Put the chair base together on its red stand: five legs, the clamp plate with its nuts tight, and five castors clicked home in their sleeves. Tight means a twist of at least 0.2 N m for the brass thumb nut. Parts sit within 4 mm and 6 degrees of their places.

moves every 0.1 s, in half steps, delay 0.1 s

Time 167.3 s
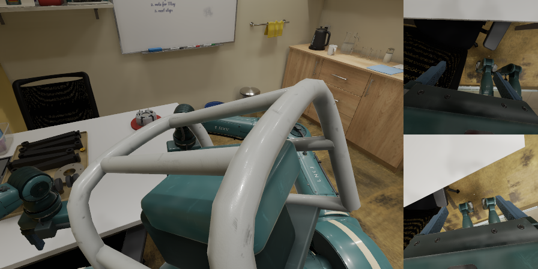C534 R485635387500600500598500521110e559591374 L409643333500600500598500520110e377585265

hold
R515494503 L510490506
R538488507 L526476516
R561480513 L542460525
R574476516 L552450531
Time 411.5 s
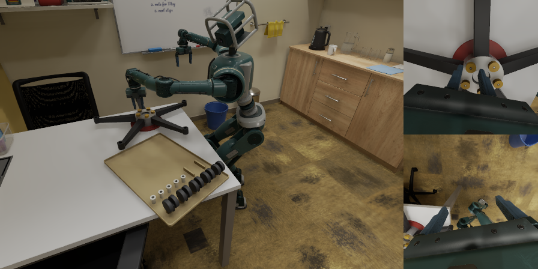C534 R464630679500600500575500566110e529602706 L401663562500600501599500513036e453605507

hold
hold
L500520500
L497536499500500500471
L499530498
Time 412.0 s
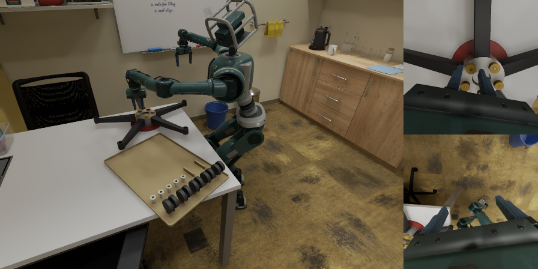C534 R464630679500600500575500566110e529602706 L401667563500600501599500512031e453607507

hold
L497502499
L497502499498506501500
L497502499498544501500
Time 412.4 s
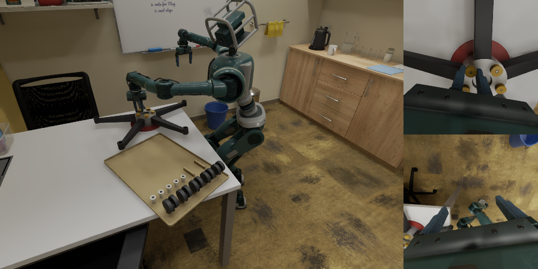C534 R464630679500600500575500566110e529602706 L401668563500600500599500511025e453608507

L497502499498586501500
L497502499500610500500e499500498
L497502499500614500500
L498502501500614500500
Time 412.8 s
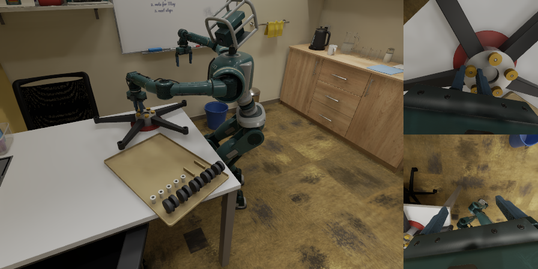C534 R464630679500600500575500566110e529602706 L401668562501600500584500446025e453608508

Re500502500 L500502500501614502500e500498500
L500502500501614502500
L500500500498606501500
L502500499498570501500
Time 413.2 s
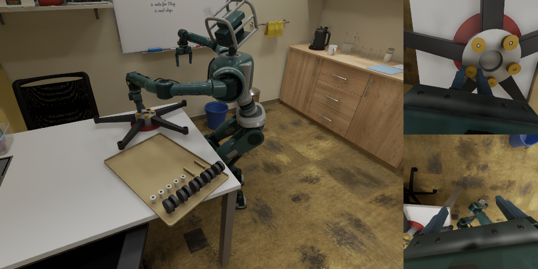C534 R464630679500600500575500566110e529602707 L400668563500600500522500402025e453608508

L502500499500528500500
hold
hold
L501500497500530500500
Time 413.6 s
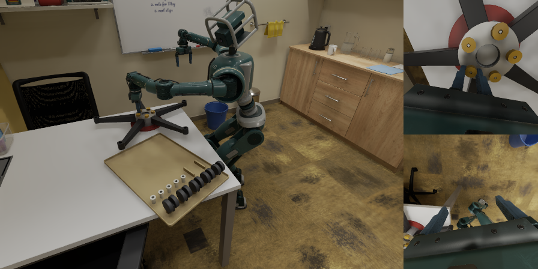C534 R464630679500600500575500566110e529602706 L401668563500600500509500400024e453609508

L501500497500554500500
L501500497500544500500
hold
hold
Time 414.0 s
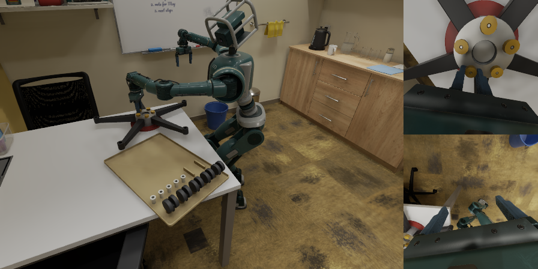C534 R464630679500600500575500566110e529602706 L401668563500600501484501401025e453609507

hold
L498500496497502499511
hold
L500500500500502500500
